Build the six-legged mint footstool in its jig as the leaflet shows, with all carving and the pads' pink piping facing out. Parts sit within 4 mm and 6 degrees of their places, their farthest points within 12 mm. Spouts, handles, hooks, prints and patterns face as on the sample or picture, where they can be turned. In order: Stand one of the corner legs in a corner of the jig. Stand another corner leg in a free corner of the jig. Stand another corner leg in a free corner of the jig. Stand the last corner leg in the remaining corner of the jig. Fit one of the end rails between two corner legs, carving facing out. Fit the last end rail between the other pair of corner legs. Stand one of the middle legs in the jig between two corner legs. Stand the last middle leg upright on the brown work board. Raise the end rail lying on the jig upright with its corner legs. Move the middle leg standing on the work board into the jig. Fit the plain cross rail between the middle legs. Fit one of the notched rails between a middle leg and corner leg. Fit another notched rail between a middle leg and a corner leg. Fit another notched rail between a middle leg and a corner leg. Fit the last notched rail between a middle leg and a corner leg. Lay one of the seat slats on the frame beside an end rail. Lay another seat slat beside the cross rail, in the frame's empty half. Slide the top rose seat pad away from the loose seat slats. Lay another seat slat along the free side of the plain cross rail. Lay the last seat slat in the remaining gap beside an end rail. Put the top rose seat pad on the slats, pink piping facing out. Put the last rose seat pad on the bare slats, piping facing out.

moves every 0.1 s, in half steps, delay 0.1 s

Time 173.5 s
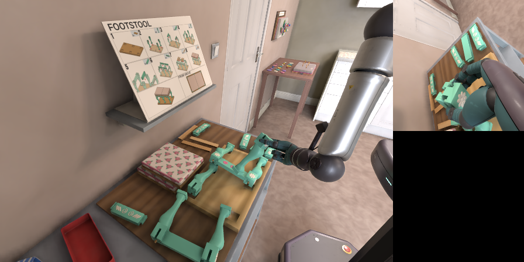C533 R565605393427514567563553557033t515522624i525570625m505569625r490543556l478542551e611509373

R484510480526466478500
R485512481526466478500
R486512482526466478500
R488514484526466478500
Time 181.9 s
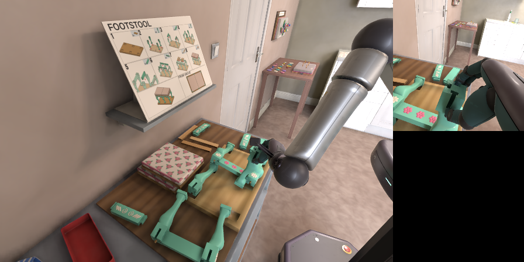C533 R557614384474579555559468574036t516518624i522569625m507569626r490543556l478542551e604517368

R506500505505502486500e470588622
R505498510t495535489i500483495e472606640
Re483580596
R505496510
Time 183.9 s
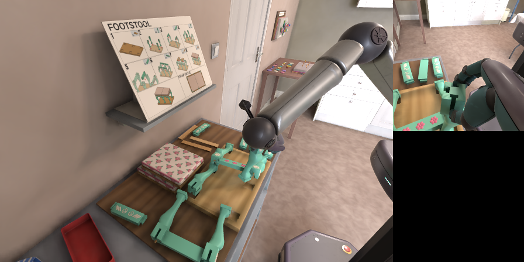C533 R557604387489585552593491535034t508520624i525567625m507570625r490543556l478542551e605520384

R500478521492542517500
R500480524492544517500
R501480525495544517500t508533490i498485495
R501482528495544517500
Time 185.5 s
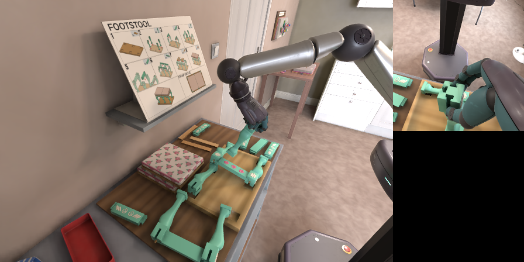C533 R555595407511591539574519435032t514521624i524567625m507568625r490543556l478542551e612522400

R495494544492546509500
R495494544492546509500
R495494544492546509500
R495496544492544509500
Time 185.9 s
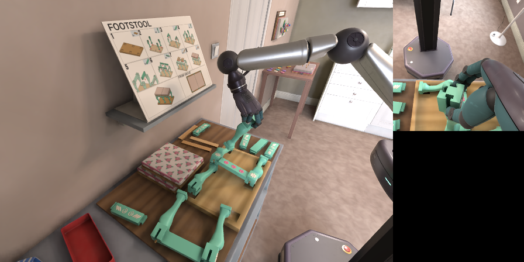C533 R554594414516594530550518415032t515521624i524567625m507568625r490543556l478542551e613525405

R496496543492542509500
R496498537492536506500
R497498530493530505500
R498498520496518504500
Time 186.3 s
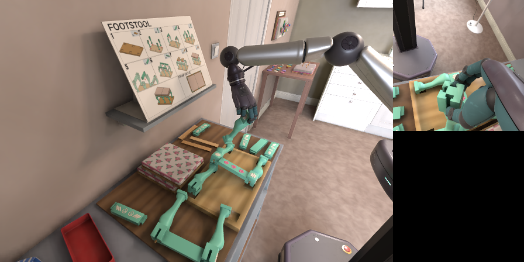C533 R553594421519596521526515405032t515521624i524567625m507568625r490543556l478542551e615529411

hold
hold
hold
hold
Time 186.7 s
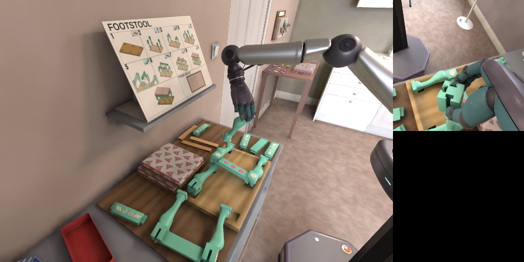C533 R552594424519597517518514403032t515521624i524567625m507568625r490543556l478542551e616530412

hold
R503498497
R503498494
hold
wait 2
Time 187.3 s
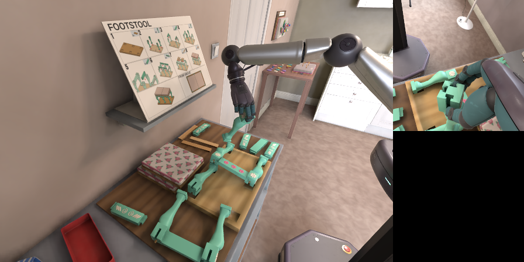C533 R552594423519597518518514403032t515521624i524567625m507568625r490543556l478542551e616530412

hold
R500500508494510503500
R497504519490518508500
R496506531489528509500
R495504538488536510500
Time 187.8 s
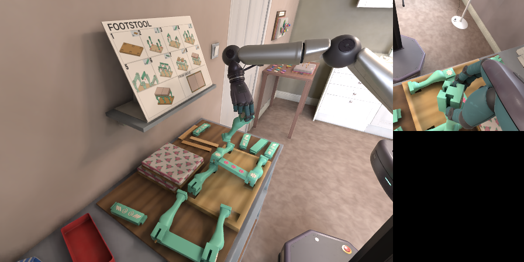C533 R551595425517598513512511401032t515521624i524567625m507568625r490543556l478542551e617531414

R495500544489540509500
R495500547489544509500
R495500547489544509500
R495502547488544510500
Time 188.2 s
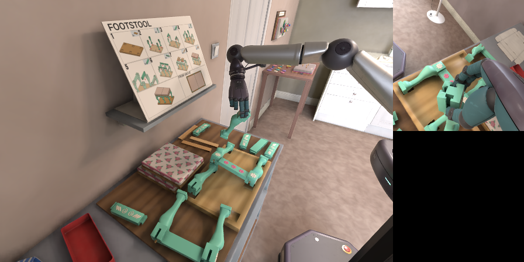C533 R550595432514599503488504401032t515521624i524567625m507568625r490543556l478542551e620534419

R495502547488544510500
R495502547488544510500
R494502548489544509500e533520533
R495504547491544510500
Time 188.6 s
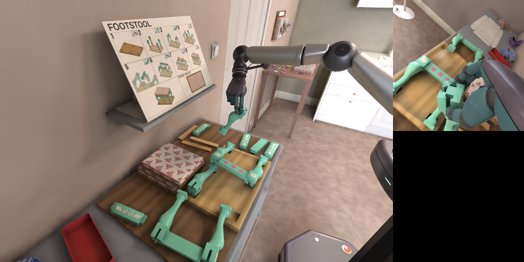C533 R548596440508599492463496407032t516521624i524567625m507568625r490543556l478542551e625536424

R495504547489544512500
R495504547489544512500
R495504547489544512500
R495504547489544512500
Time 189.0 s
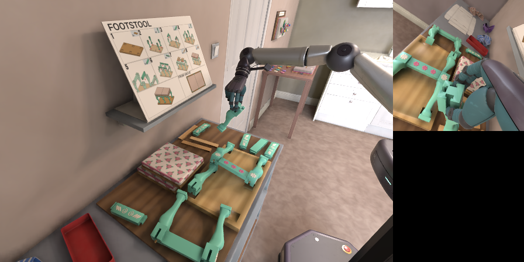C533 R547597448500599485440487421032t516521624i524567625m507568625r490543556l478542551e631538429

R495506547489544512500
R496506545489544512500
R495508544491544513500
R496508545492544512500
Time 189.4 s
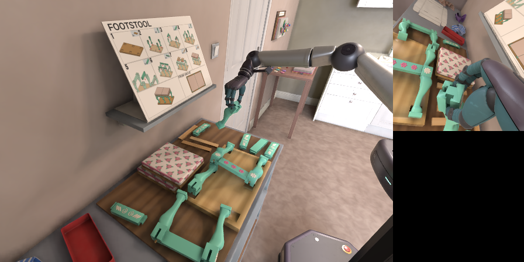C533 R545598456488597479423478440032t516521624i524567625m507568625r490543556l478542551e638539433

R496508545491544513500
R496508545489544512500
R496510543489542512500
R496512543489542512500
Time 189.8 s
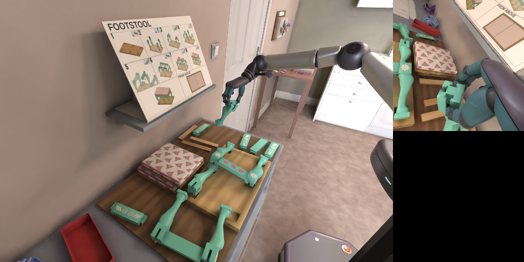C533 R543600464476595478412470463032t516521624i524567625m507568625r490543556l478542551e645539436

R495514541488542513500
R496516540488544513500
R499520540486544512500
R497522538486542512500t503534489i499486496m498486495
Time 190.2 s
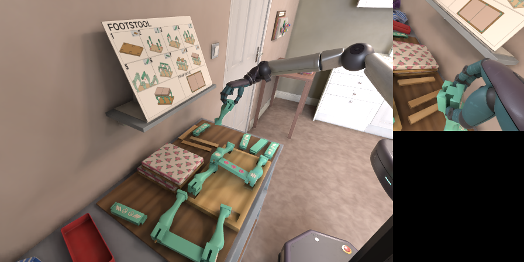C533 R542602470466591478409462485032t516521624i524567625m507568625r490543556l478542551e651540438

R497526536484540512500
R499532531484538512500
R501540523483532509500
R502540515488526508500
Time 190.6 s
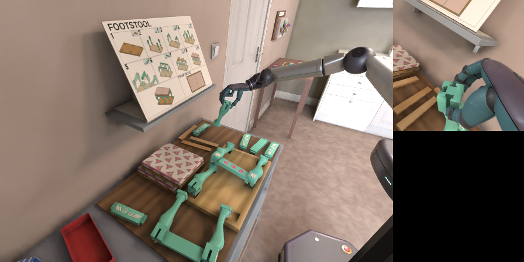C533 R541608478454586479411456514032t515521624i525567625m505568625r490543556l478542551e656543441

R500530506490516505500
hold
hold
hold
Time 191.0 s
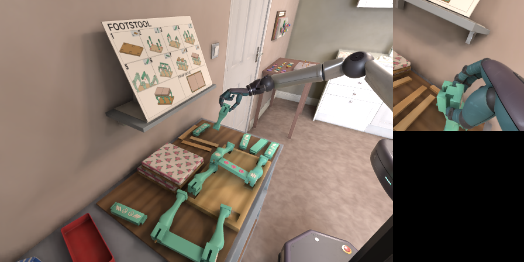C533 R540613479450584479414455524032t515521624i525567625m505568625r490543556l478542551e659548442

R503498497
hold
R501500499499504499500
R503502500491510498500
R503506503484516494500
R503508503477522493500
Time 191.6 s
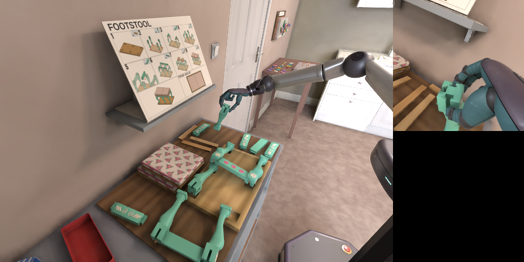C533 R541613479450584478415456528032t515521624i525567625m505568625r490543556l478542551e659548442

R503510503471526490500
R506512503470528489500
R506512503470528489500
R504512504471526490500
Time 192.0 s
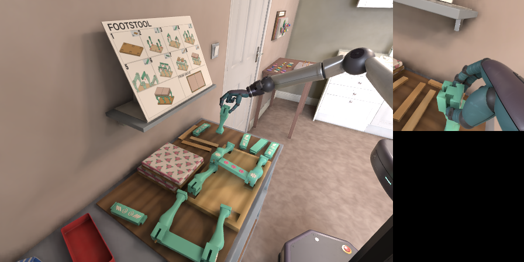C533 R541615480451583472418468547032t515521624i525567625m505568625r490543556l478542551e656544441

R504512504473524491500
R503508503477520493500
R504506501484516494500t502534489m500486495
hold
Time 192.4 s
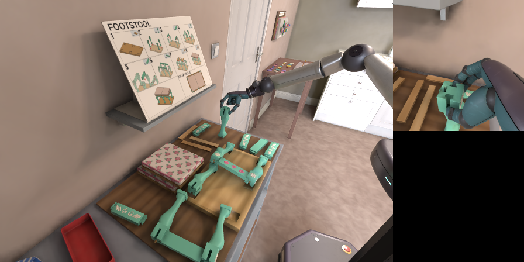C533 R542618481451580466424480562032t515521624i525567625m505568625r490543556l478542551e653541439

hold
hold
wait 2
Rt505533489i497486496m500485494
R500498494
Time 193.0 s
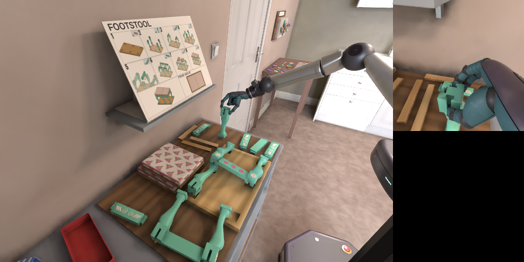C533 R542618481451580465426483565032t513521624i525567625m506569625r490543556l478542551e652540438

hold
hold
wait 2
R501502499497502500500
R501506499496502499500
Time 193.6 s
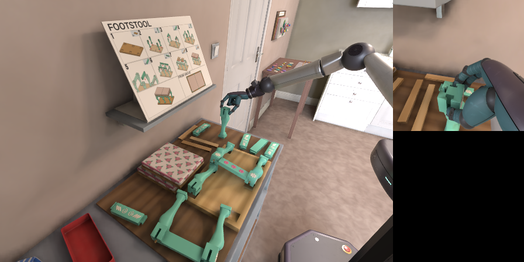C533 R542618481451580465426483565032t514521624i524567625m506569625r490543556l478542551e652540438

R501508499496502499500
R501506499
R501504499
R501504499
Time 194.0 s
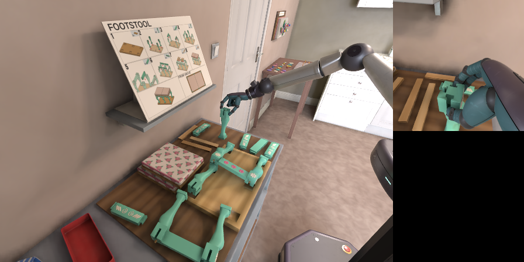C533 R541619481451580464426485566032t514521624i524568625m506569625r490543556l478542551e651540438

hold
hold
R504500496t503526493i499489497m500489496
R505498494t501509499i500496499m500496499
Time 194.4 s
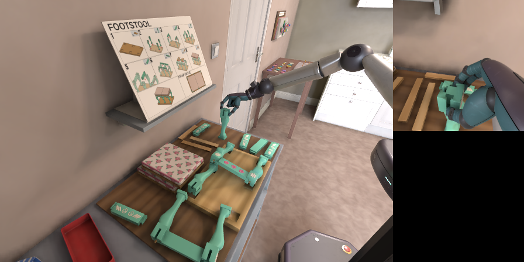C533 R541620481451580464426485566032t515521624i524568625m506568625r490543556l478542551e651541438

Rt500499500i500501500m500501500
Rt500497500i500503500m500503500
Rt500496499i500505500m500505500
Rt500487499i500516500m500516500r500498503l501498502
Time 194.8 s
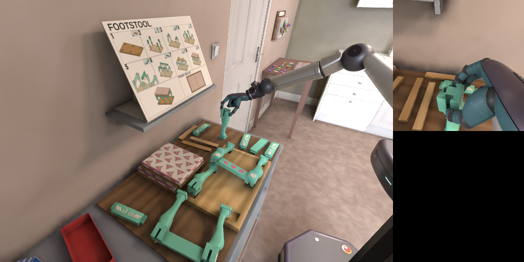C533 R542620480451580464426485566037t515518624i524570625m506570625r490543556l478542551e651540438

Rt500489500i499516500m500513500r500498506l501497503
Rt500493500i499510500r500499504l500498505
Rt500500501r500500503l500499504
Rr500500502
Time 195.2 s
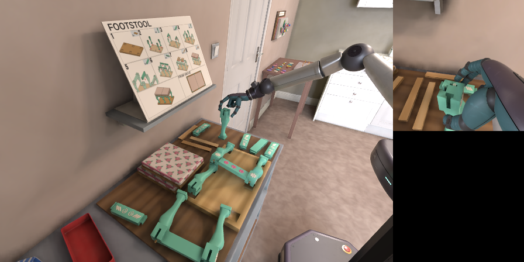C533 R542620480451580464426485566061t515508624i524584625m506584625r490541560l479539554e651540438

Rt500501500l501500502
Rr500500502
Rr500500502l501500502
Rr500500502l500500502
Rr500500502
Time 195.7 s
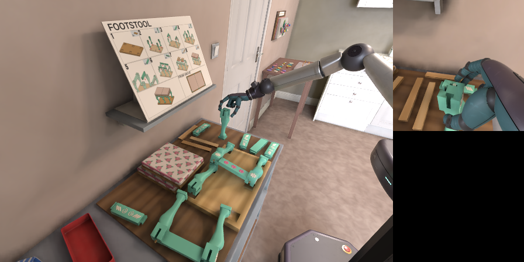C533 R542620480451580464426485566061t515509624i524585625m506585625r490541564l479539558e651540438

hold
R509486502r500499501
R520466510r500499501
R533446520t500504500i500498500m500498500r500499500
R544432524504502501500t501509500i500495500m500496500r500500498l500501498
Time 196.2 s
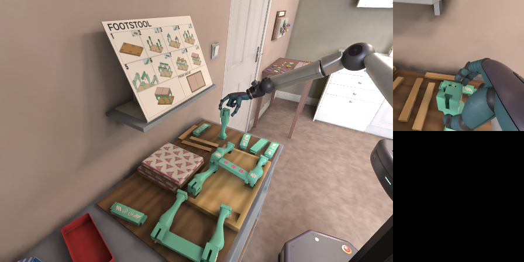C533 R543618481451580464426485566061t515509624i524585625m506585625r490540566l478539559e652539438

R550436511504510501500t500504500i500498500m500498500r499500500l501500500
R552450485501520501500t500498500i500501500m500501500r500500501
R548474457496530499500i500502500m500502500
R537492436487536496500m500501500l500500501
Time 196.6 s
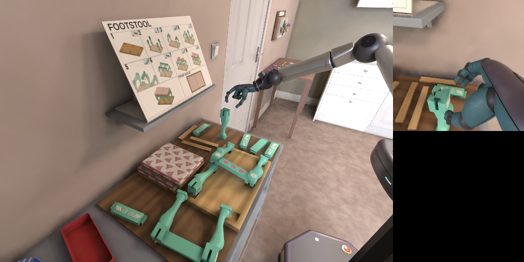C533 R551608484449580468430483569054t515514624i524582625m506582625r490540565l479539559e659530436

R526506427478536494500
R518512424473536494500
R514516423471536496500
R509518422471538496500
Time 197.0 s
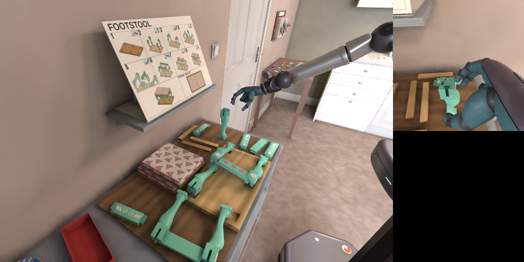C533 R556608473445578471446493584058t515510624i524583625m506583625r490540566l479539560e665521431

R508518420473538494500
R505518418473538494500
R502520415476538494500e481478480
R499520412476538494500e478484483
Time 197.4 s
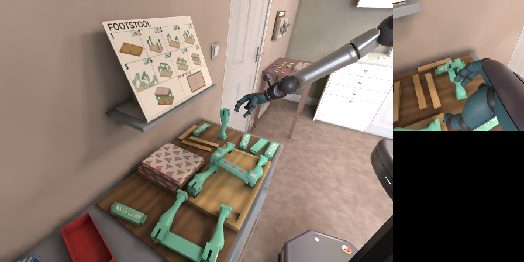C533 R557611460440575471466509594058t515510624i524583625m506583625r490540566l479539560e663516427

R496522412477540493500
R493522410478540491500
R490524407480540490500
R487524404481540488500e440496483
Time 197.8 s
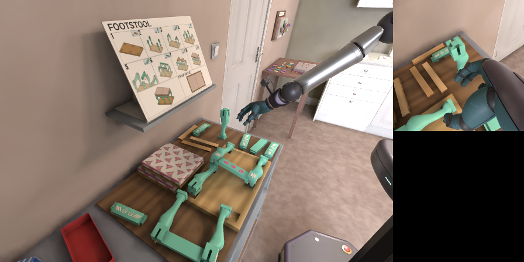C533 R556615446437574476489523597058t515510624i524583625m506583625r490540566l479539560e659513424

R483526403484540485500e430502482
R481528402486540482500e420510481
R479532402488540478500e410518477
R474532403489538474500e403526476
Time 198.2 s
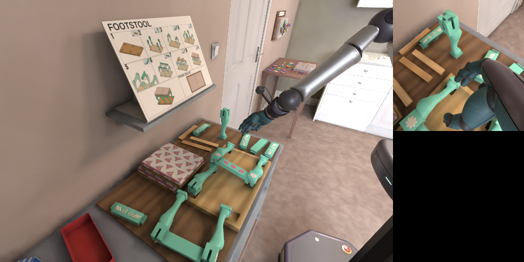C533 R554619432437576482511532594058t515510624i524583625m506583625r490540566l479539560e648513420

R470536405491534468500e397538476
R468538411494528465500
R467542418494522462500
R467544429494518459500
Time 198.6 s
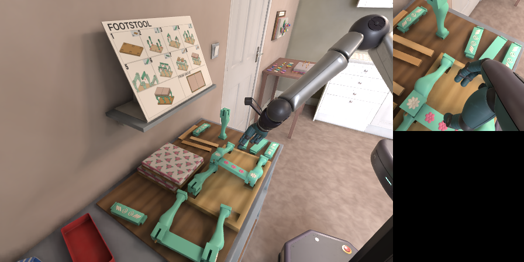C533 R549626414449586491539532586058t515510624i524583625m506583625r490540566l479539560e631518416

R471544443495512461500
R476544459497506465500
R483536474496502475500
hold
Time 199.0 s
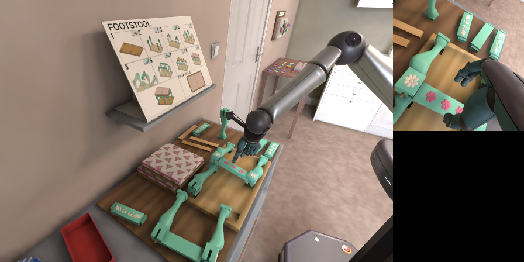C533 R545634404469595492553524581058t515510624i524583625m506583625r490540566l479539560e615529411

R498508496500502494500
hold
hold
hold
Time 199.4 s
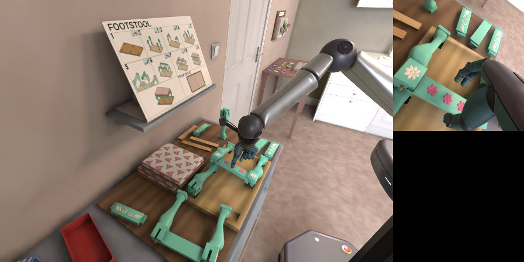C533 R544637402476597492555521581058t515510624i524583625m506583625r490540566l479539560e611533409

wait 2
R502498504
hold
R502498504
hold
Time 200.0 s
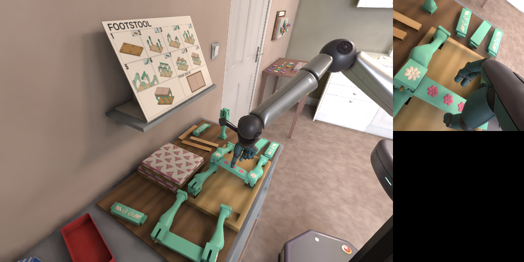C533 R543637402475597492555521581058t515510624i524583625m506583625r490540566l479539560e611533409

hold
R503504497506500497500
R504510490511500491500
R504516484518500486500
R502518483519500485500
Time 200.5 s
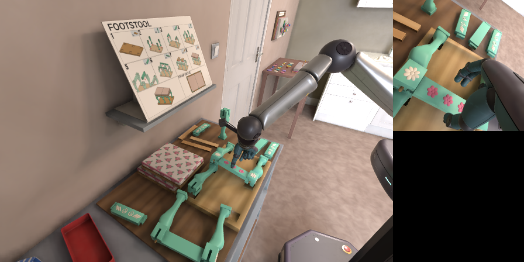C533 R544638402477597495556517581058t515510624i524583625m506583625r490540566l479539560e610534408

R501522487516500488500
R501524490511500491500
R500528497
R500530500
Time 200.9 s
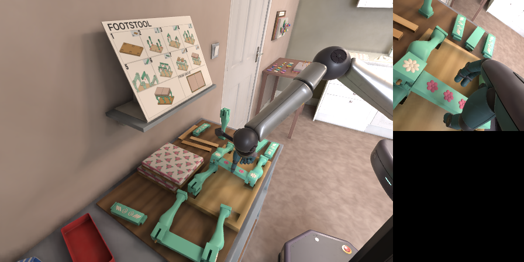C533 R544641400485599504556505582058t515510624i524583625m506583625r490540566l479539560e604538402

R500522503
hold
hold
Rt500506500i500495500m500495500
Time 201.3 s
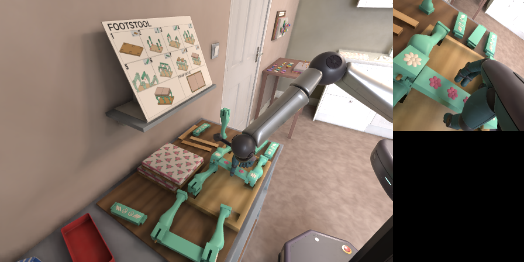C533 R544646400486599505557504582058t515510624i524583625m506583625r490540566l479539560e602541401

hold
Ri500495500m500495500
Rt500504500i500495500m500495500
Rt500504500i500495500m500495500
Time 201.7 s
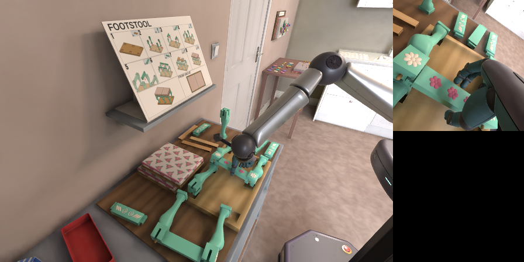C533 R544646400486599505557504582048t515516624i523579625m506579625r490540566l479539560e602541402

Rm500495500
Rt500504500i500496500m500495500
Rt500504500i500496500m500495500
Rt500504500i500496500m500495500
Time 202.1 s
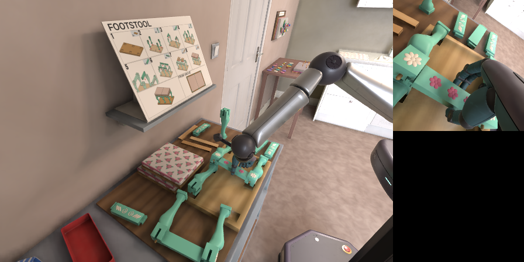C533 R544646400486599505557504582039t515519624i523574625m506573625r490540566l479539560e602541401

Rt500499500i500496500m500501500
Rt501509498m500495498r500500499l500500499
Rt502521495i499492498m500490496r500500497l501500497
Rt503529491i499488497m499486495
Ri499487497r500500497
Ri499486496m499485495r500500497l501500497
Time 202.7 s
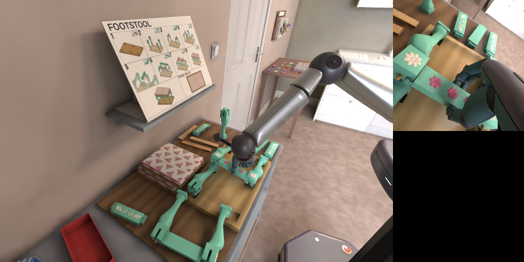C533 R544646400486599505556504582033t515522624i524571625m506571625r490540564l479539558e602541401

Rt502527492r500500497
Ri498486496r500500497
Rr500500497l500500498
hold
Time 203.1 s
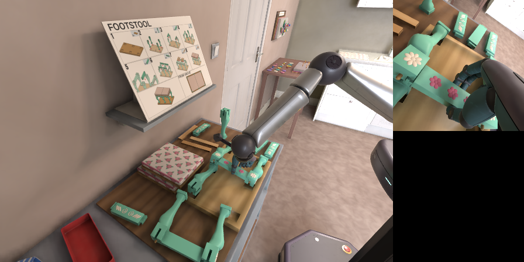C533 R544646400486599505556504582033t515523624i524570625m506570625r490540561l480539555e602541402

R501494501496498499500
R503484506487498496500r500501498l500501498
R503474511479498497500
R505466515472498498500
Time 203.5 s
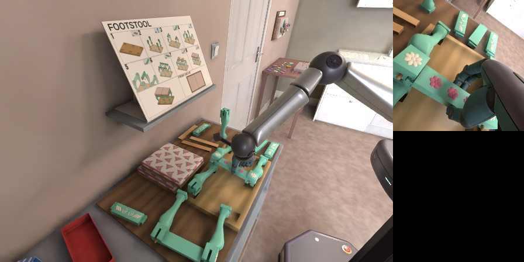C533 R544645400486599504556505583033t515523624i523570625m506570625r491540559l479539553e603540403

R506460517469498501500r499501499l500501499
R509456519466498504500
R511454521468500509500
R512456522469500513500r500502499l500501500
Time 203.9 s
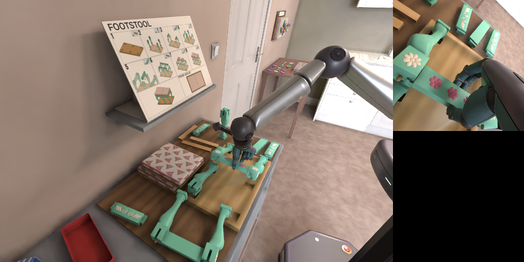C533 R544639402487598485555520581033t515523624i523570625m506570625r490541557l479541551e609537410

R517458523471500517500
R517460526471500520500
R518464525471502520500
R518466528471502520500
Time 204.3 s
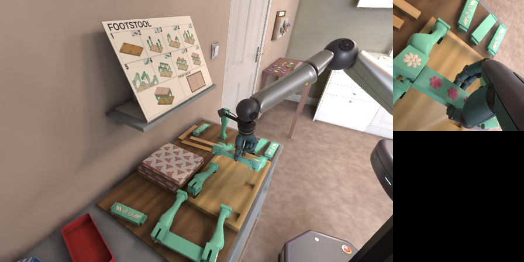C533 R546632405479592468552539576033t515523624i523570625m506570625r490543556l478542551e621533419

R517468526472502518500
R517472523475500515500
R511478518481500512500
R508488510
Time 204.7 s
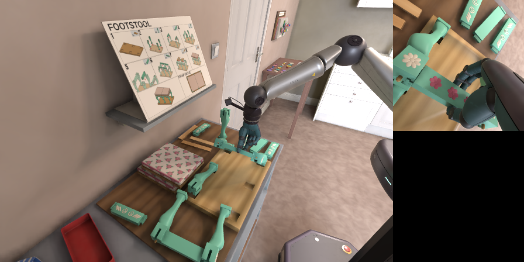C533 R548627409470584455549554569033t515523624i523570625m506570625r490543556l478542551e632532427

hold
hold
hold
hold
